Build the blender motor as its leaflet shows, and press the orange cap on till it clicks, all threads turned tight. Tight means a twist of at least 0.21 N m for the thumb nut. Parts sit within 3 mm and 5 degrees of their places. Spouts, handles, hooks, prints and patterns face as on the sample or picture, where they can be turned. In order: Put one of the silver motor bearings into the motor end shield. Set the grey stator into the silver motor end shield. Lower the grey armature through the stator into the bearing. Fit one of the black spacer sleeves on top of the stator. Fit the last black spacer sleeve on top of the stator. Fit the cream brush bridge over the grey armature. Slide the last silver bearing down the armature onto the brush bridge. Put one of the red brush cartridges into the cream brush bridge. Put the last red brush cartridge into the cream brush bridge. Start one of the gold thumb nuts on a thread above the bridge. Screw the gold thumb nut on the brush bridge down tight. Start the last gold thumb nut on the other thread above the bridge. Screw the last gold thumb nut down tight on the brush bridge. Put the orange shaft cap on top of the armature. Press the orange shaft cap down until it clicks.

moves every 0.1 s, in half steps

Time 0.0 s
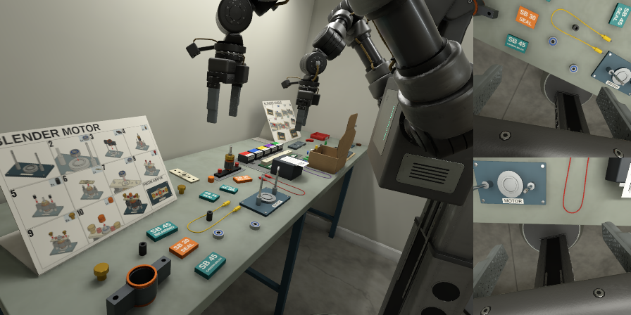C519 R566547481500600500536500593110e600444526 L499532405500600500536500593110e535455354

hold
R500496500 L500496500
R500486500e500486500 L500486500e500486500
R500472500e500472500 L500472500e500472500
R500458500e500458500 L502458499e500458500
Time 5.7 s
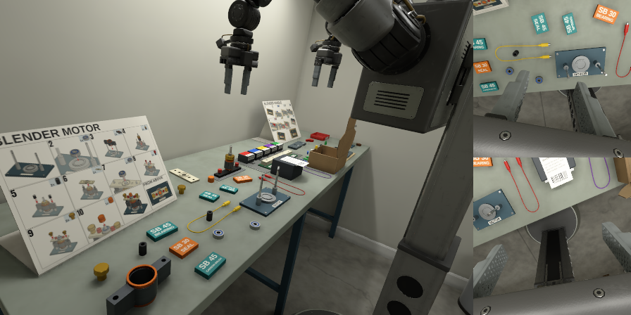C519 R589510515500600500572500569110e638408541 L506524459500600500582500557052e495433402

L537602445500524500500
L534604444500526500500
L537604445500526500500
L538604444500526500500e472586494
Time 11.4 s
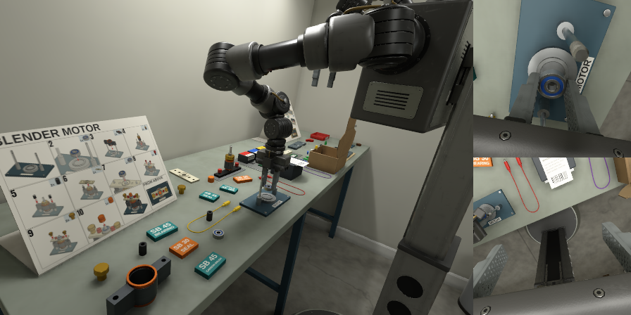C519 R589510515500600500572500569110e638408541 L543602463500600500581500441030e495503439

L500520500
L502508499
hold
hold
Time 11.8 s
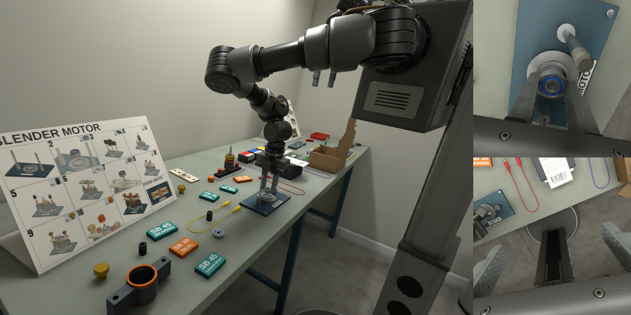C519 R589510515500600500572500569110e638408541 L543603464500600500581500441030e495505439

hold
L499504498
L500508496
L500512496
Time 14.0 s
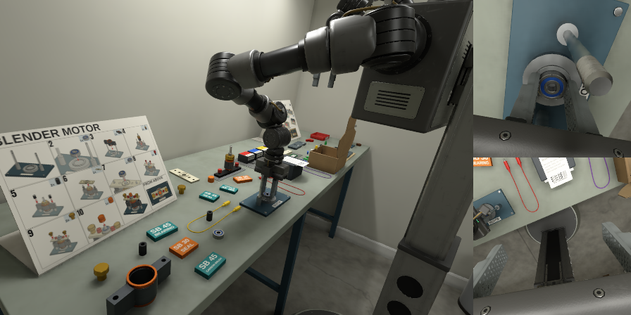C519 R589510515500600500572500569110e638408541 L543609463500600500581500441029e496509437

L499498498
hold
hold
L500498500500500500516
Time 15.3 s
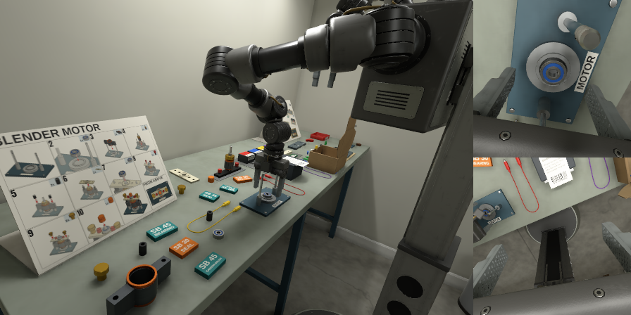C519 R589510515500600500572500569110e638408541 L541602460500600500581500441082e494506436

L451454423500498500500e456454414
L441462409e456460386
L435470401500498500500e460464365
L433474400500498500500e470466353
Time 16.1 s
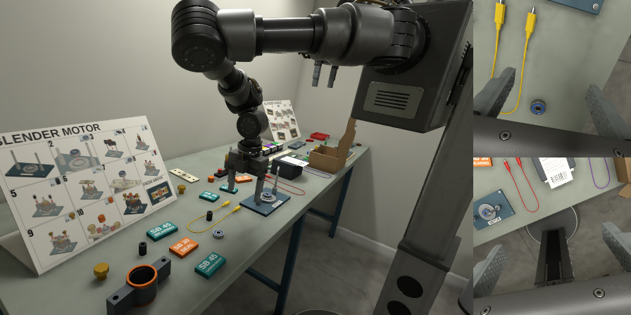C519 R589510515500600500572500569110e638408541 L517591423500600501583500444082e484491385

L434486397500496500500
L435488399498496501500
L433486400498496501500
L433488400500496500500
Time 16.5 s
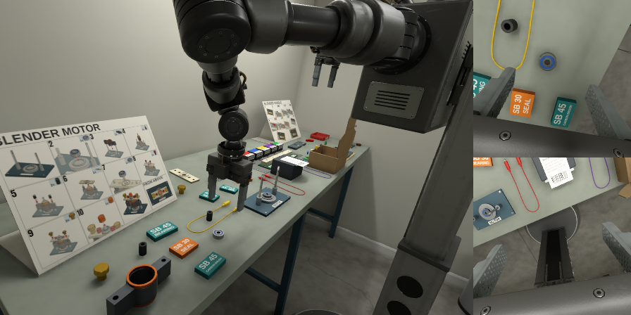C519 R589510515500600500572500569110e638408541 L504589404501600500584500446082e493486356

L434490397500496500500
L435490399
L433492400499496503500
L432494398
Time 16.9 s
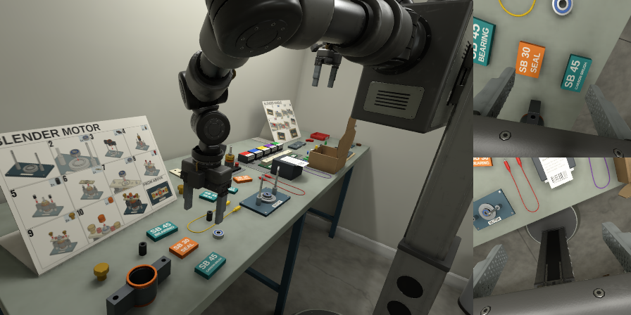C519 R589510515500600500572500569110e638408541 L491587384500600501586500449082e505484337

L432498398498496501500
L432500398500496500500e541502462
L432504398
L435510401
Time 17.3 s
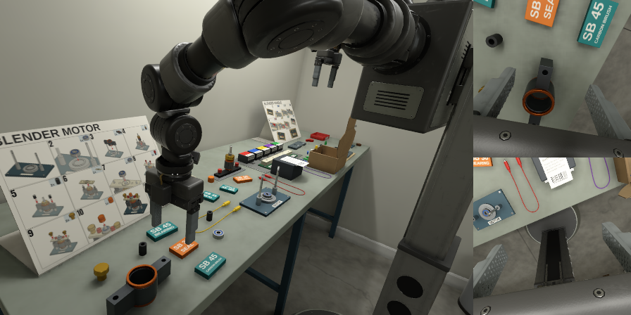C519 R589510515500600500572500569110e638408541 L478588364501600501587500450082e513484329

L440522407498498501500
L447530420
L464534447
L481530473
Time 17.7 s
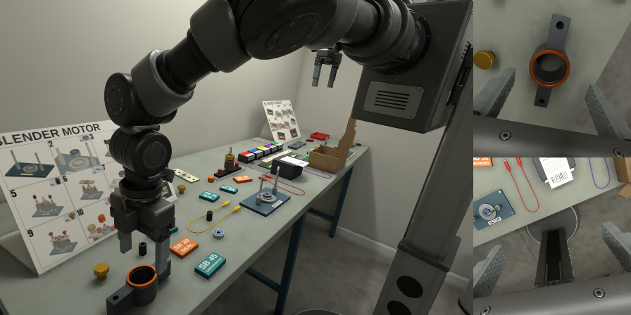C519 R589510515500600500572500569110e638408541 L469593350501600501587500451082e512484330

L495520491
hold
hold
hold
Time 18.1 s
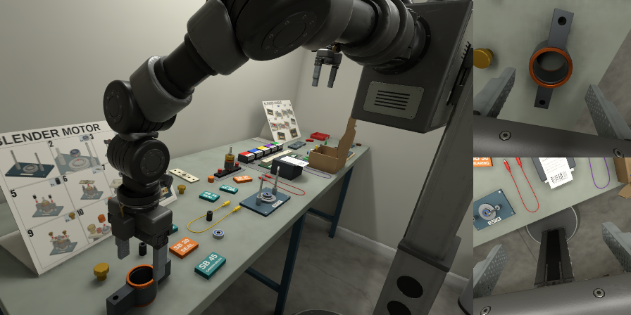C519 R589510515500600500572500569110e638408541 L469595350501600500587500451082e511484331

hold
L500508504500498500500
L499518509
L502536510
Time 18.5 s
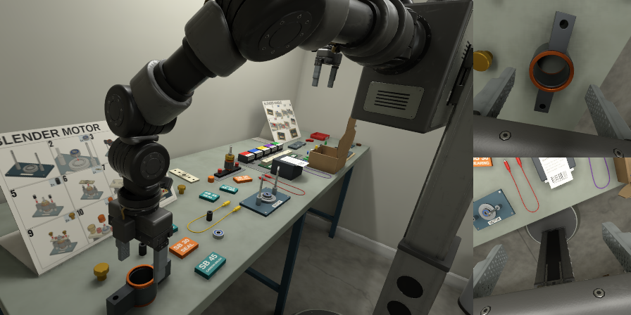C519 R589510515500600500572500569110e638408541 L469597351500600500588500452082e510484332

L501550508
L501554504
L500550500
L500540500
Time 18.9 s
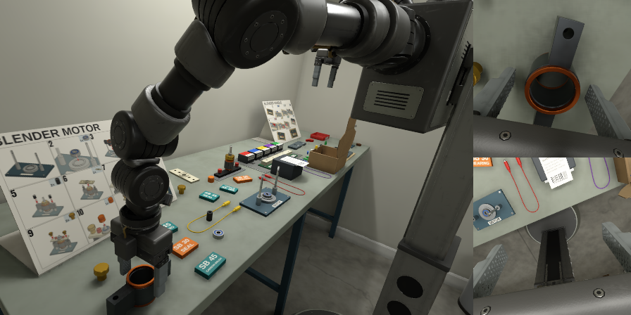C519 R589510515500600500572500569110e638408541 L469608351501600500588499452082e504487339

L500528500
hold
hold
hold
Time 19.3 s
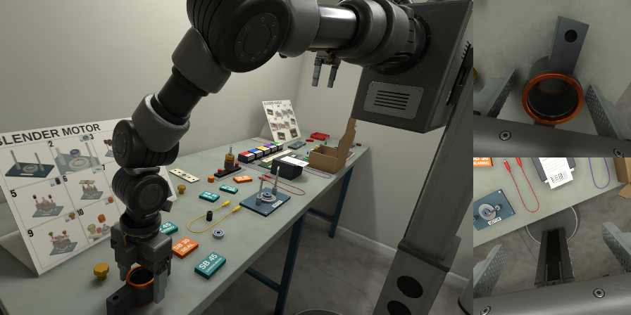C519 R589510515500600500572500569110e638408541 L469610351501600500588500452082e502488341

hold
L500500500
L500500500501500502460
L500500500501500502460
L502500499500500500460
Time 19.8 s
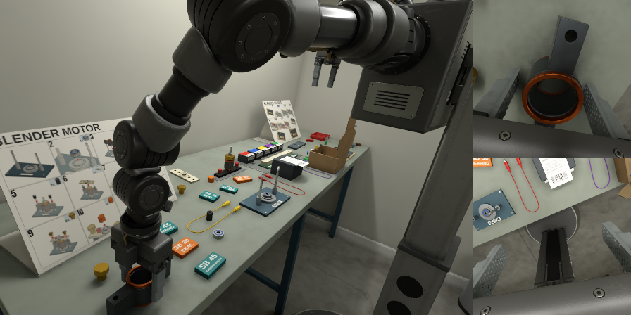C519 R589510515500600500572500569110e638408541 L469610351500600500588500452073e503488341

L502500499500500500460
L500500500500500500490
L501500502500500500490
L501500502500500500490
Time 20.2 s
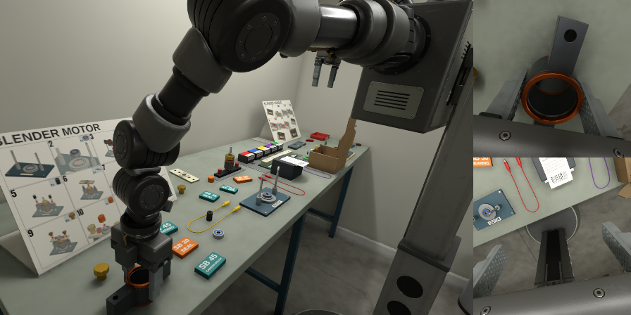C519 R589510515500600500572500569110e638408541 L469610351500600500588500452058e502488341

hold
hold
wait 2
L501486502
L504470505
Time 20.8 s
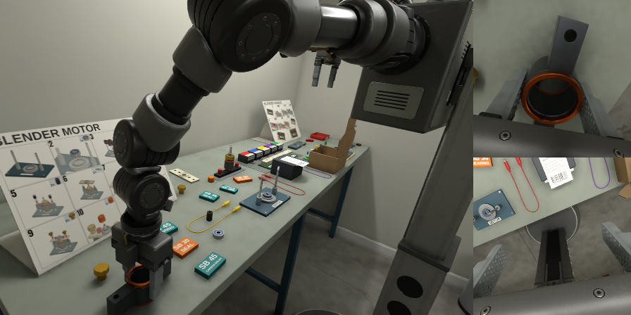C519 R589510515500600500572500569110e638408541 L469609351500600500588500452058e503488341

L516448524
L533432547
L551430575500502500500
L561438590
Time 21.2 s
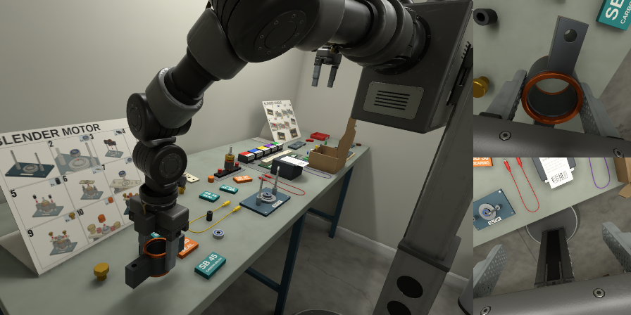C519 R589510515500600500572500569110e638408541 L474599359500600500588500452058e509484333

L565448599500502500500
L565454601500504500500
L565460601
L566462603501504497500
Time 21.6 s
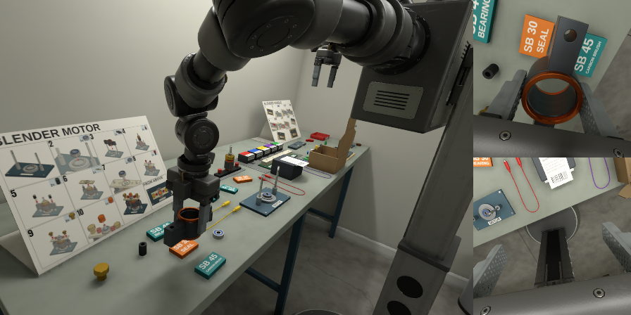C519 R589510515500600500572500569110e638408541 L488590381499600500586501450058e508484334

L569464604
L568464602500504500500
L570466603500504500500
L569466604502504499500
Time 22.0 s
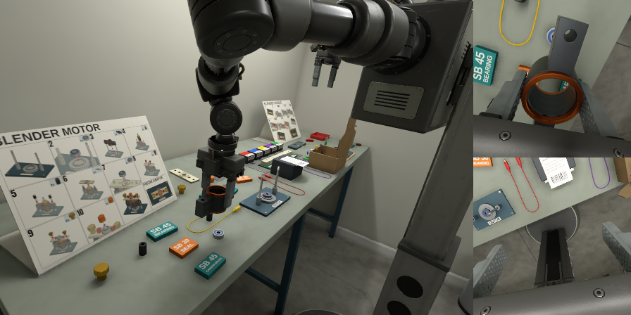C519 R589510515500600500572500569110e638408541 L501583400499600500585500448058e499485345

L569468604501504497500
L569468604500504500500
L568470602500504500500e445504644
L570470603500504500500e448482664
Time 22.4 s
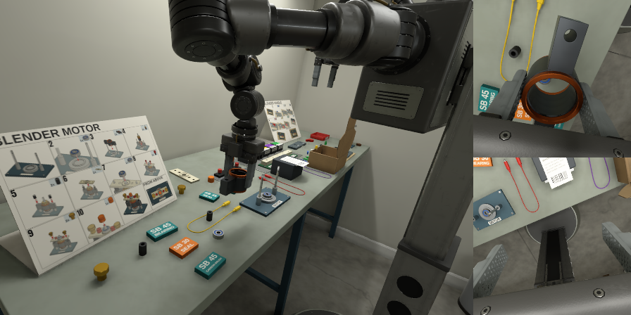C519 R589510515500600500572500569110e638408541 L514578420499600500584501445058e488487368

L570472603499504498500e460470679
L571472605499504498500e475458690
L571474605e495458691
L570476603500504500500e514464684
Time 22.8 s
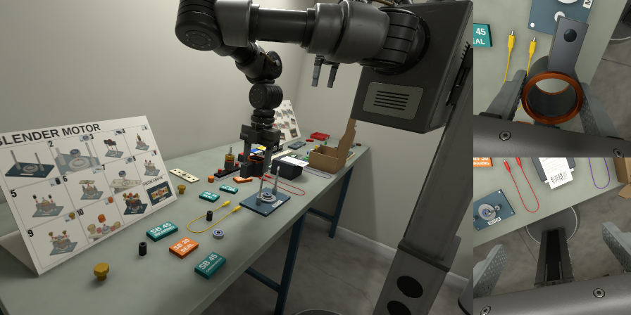C519 R589510515500600500572500569110e639408541 L528573440500600500583500444058e483480404

L571482605e530476671
L568490602e539492650
L561502590502502499500e542504623
L551516575e538512597
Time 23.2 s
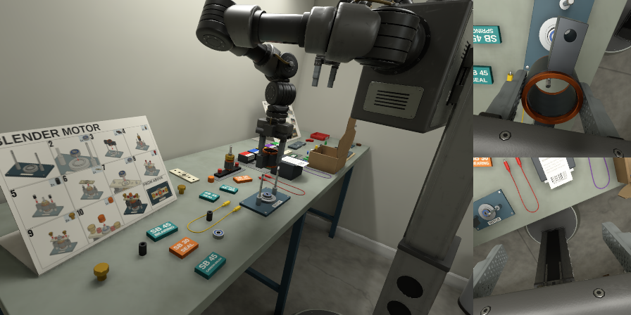C519 R589510515500600500572500569110e638408541 L540573459500600500582500442058e489478434

L530526544
L512528519
L501518502
hold
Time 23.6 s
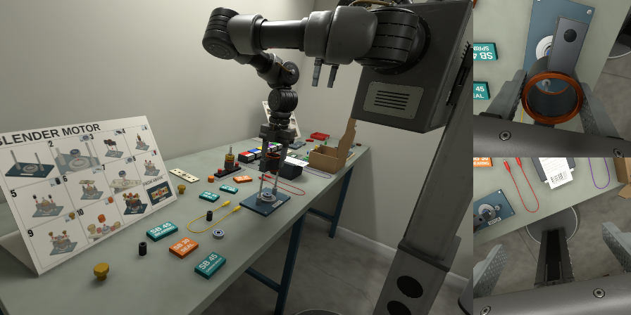C519 R589510515500600500572500569110e638408541 L543578463500600500581500442058e493482441

L499498498
hold
hold
hold
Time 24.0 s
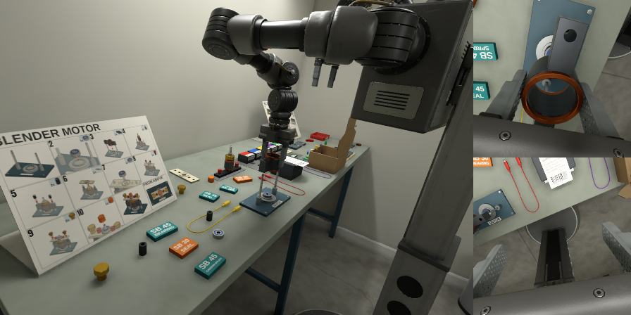C519 R589510515500600500572500569110e638408541 L543578463500600500581500442058e493483441

L501502497
L500508496
L503510497
L502508499
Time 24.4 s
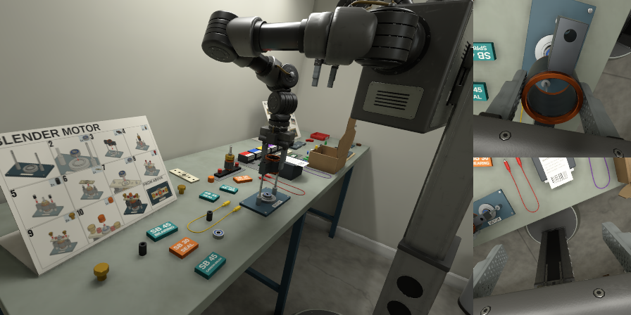C519 R589510515500600500572500569110e638408541 L543580463500600500581500442058e493484441

L502508499
L500508500
hold
hold
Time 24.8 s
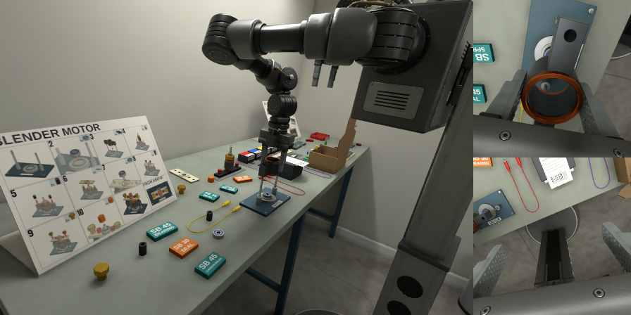C519 R589510515500600500572500569110e638408541 L543582463500600500581500442058e493486441

hold
hold
hold
L502506499
L502518499
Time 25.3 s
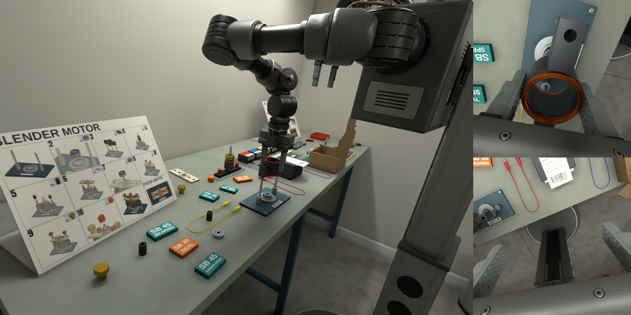C519 R589510515500600500572500569110e638408541 L543583463500600500581500442058e493487441

L502534499
L500546500
L500552500
L500552500
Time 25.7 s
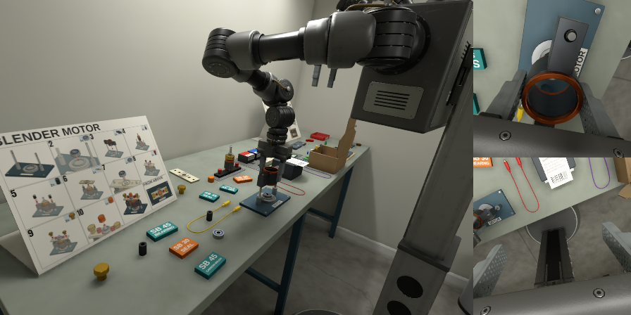C519 R589510515500600500572500569110e638408541 L543592463500600500581500442058e493495440

L500550500
L500548500
L500536500
L500522500
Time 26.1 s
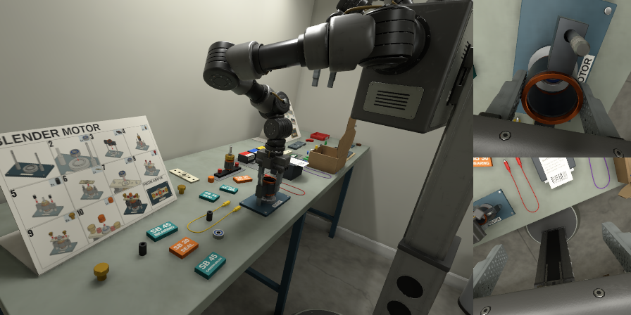C519 R589510515500600500572500569110e638408541 L543601463500600500581500442058e494503439

L502508499
hold
hold
L500502500498500501513
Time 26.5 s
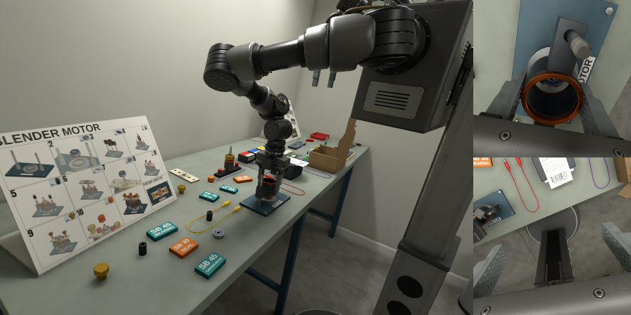C519 R589510515500600500572500569110e638408541 L543602463500600501581500442058e495504438

hold
hold
L502502499500500500500
hold
hold
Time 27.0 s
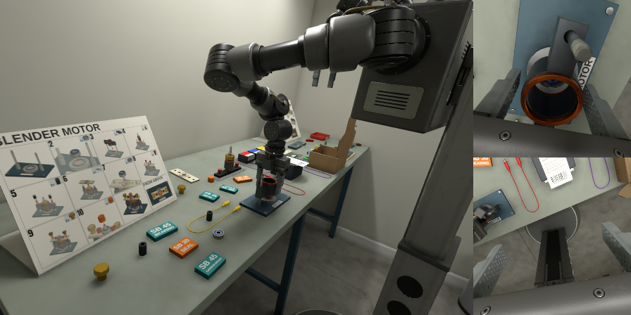C519 R589510515500600500572500569110e638408541 L543602463500600500581500442071e495504439

L500498500
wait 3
L500486500e498484505
L500470500e497470510
L499446503
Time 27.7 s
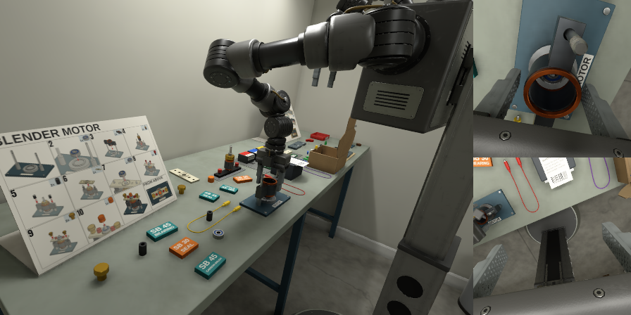C519 R589510515500600500572500569110e638408541 L543598463500600500581500442071e495501440

L495428508
L480422531
L462430558
L446446581
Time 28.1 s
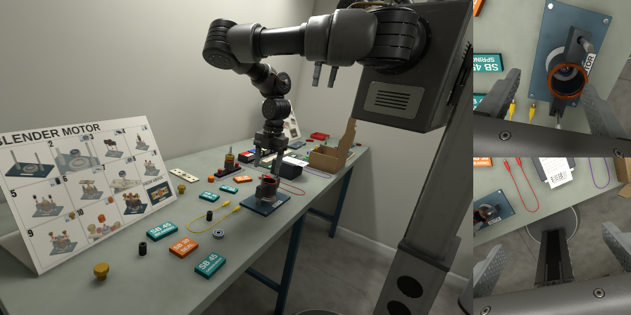C519 R589510515500600500572500569110e638408541 L538584470500600500581500442071e493489441

L439460592
L436468600e510462526
Re500500500 L435474603e517468532
L435480603e522476539
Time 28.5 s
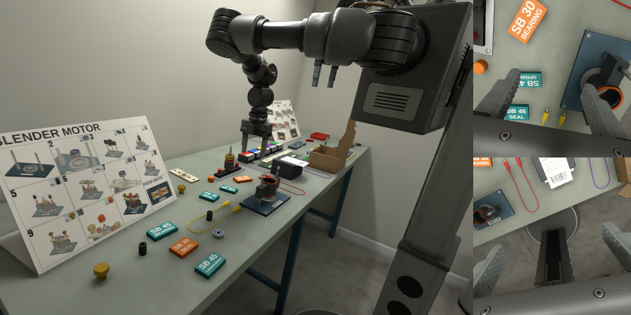C519 R589510515500600500572500569110e639409541 L526578489500600499581500442071e495482445

L435482603e526484544
L434488601e530492550
L434490601e540494558
L439496597
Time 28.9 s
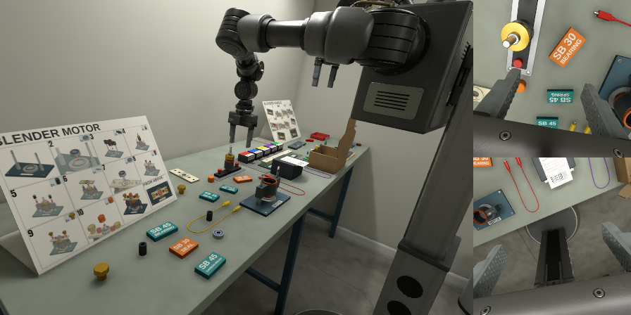C519 R589510515500600500572500569110e639408541 L513576509500600499581499442071e501479454

L444502588
L459512561
L476516537
L489514515
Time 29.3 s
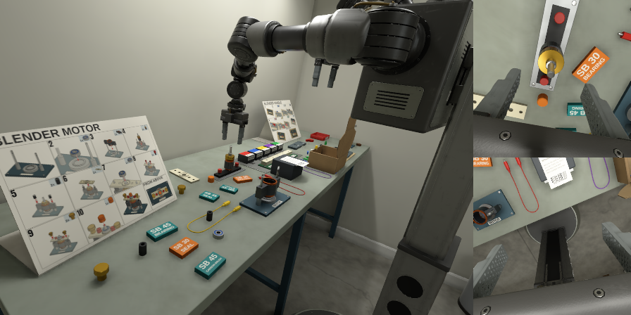C519 R589510515500600500572500569110e638408541 L506577520500600500581499442071e509482464

hold
hold
hold
hold
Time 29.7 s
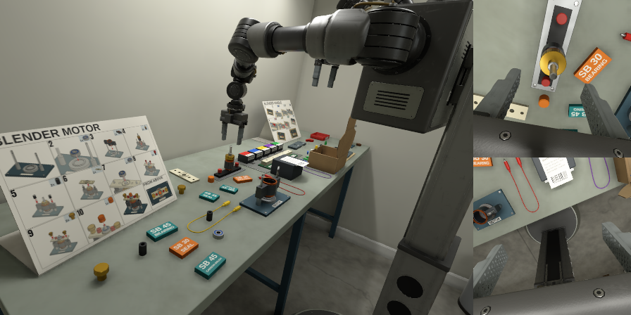C519 R589510515500600500572500569110e638408541 L506578520500600500581500442071e510483465

L502512499500500500492
L502526499
L502548499
L500560500
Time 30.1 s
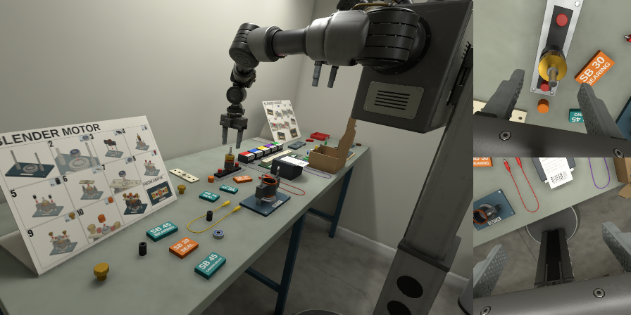C519 R589510515500600500572500569110e638408541 L506584521500600500581500442063e511486466

L502566499
L500560500
L500548500
L500532500
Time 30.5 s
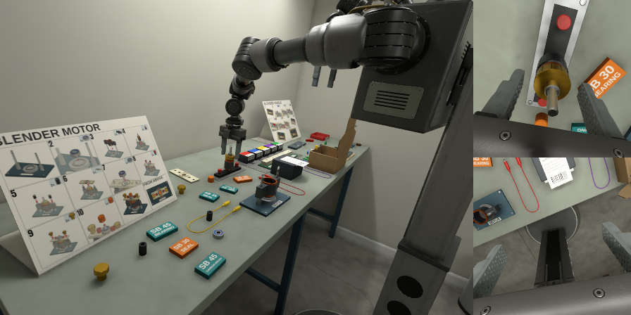C519 R589510515500600500572500569110e638408541 L506595521500600500581500442063e514495467

L500516500
hold
hold
hold
L500498500500500500460
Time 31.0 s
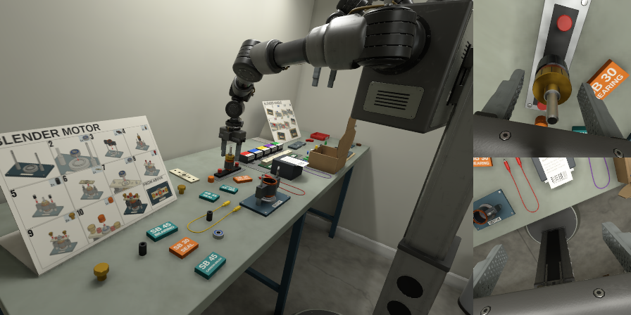C519 R589510515500600500572500569110e638408541 L506597520500600500581500442063e515496468

L500500500500500500460
L499500498500500500460
L499500498500500500460
L499500498500500500490
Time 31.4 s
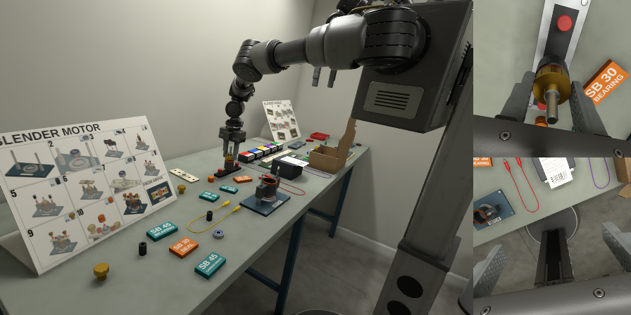C519 R589510515500600500572500569110e638408541 L506597520500600500581500442041e514496468

L500500500500500500490
L500500500500500500490
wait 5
L500486500
L501472497
L503446497
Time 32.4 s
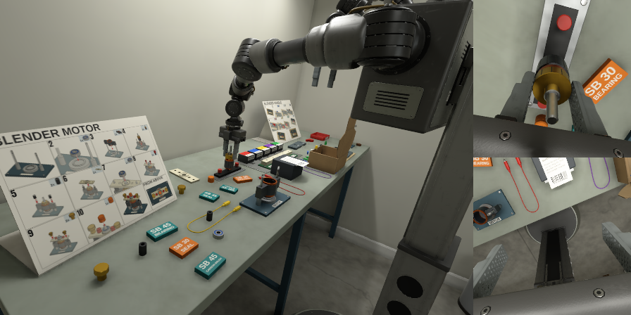C519 R589510515500600500572500569110e638408541 L506595520500600500581500442040e513495467

L510426487e469440482
L525418465e453432462
L542428436e443436443
L555444414
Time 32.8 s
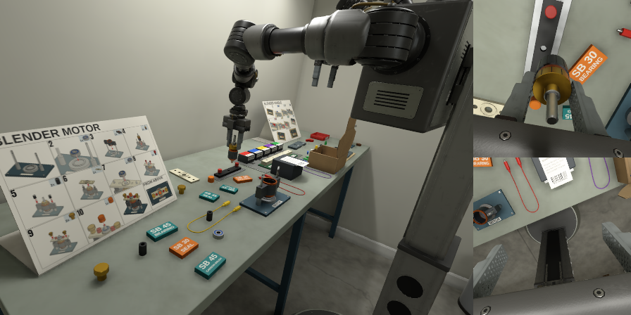C519 R589510515500600500572500569110e638408541 L510582514500600500581501442040e505483460

L558458407
L562468401
L565474402
Re500498500 L567478401e471488453
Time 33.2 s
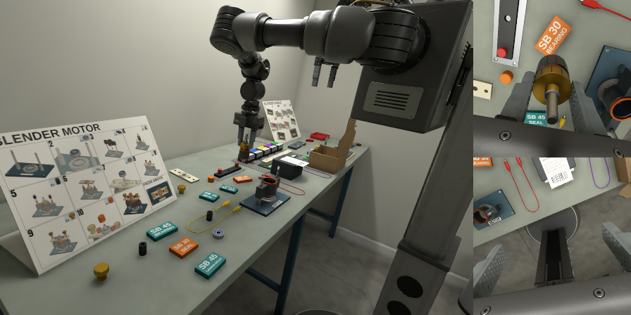C519 R589510515500600500572500569110e639408541 L520575498499600501581501442040e496479448

L567480401e478484461
L568482398
L567486397
L565490402
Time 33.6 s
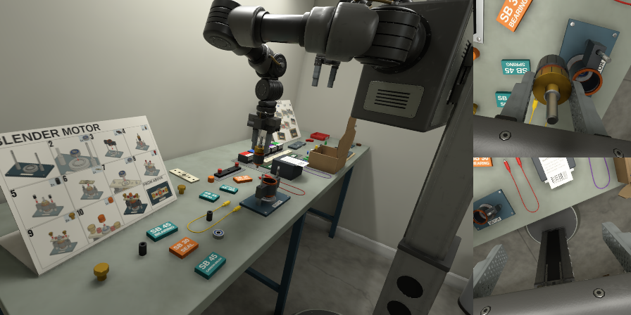C519 R589510515500600500572500569110e638408541 L532572479499600501581501442040e493477441

L558498411e499496498
L542514436e507498512
L528532461e507512517
L513536484e504524509
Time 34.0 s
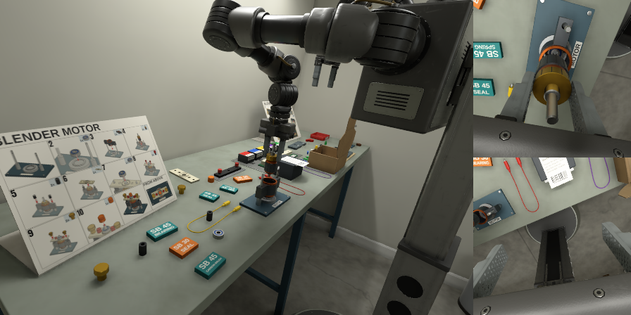C519 R589510515500600500572500569110e639408541 L543574464500600500581500442040e493478442

L504532494e501524504
L499518498
L499506498
hold
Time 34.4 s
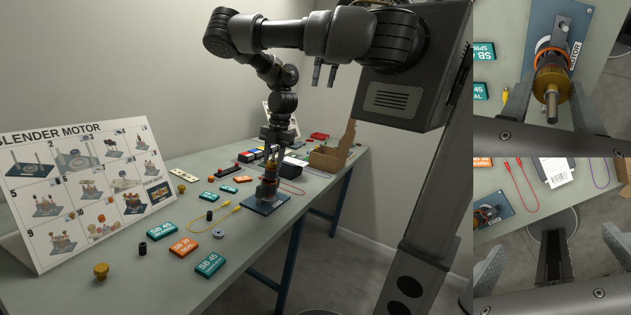C519 R589510515500600500572500569110e639408541 L543579463500600500581500442040e493482442

hold
hold
hold
L500506500
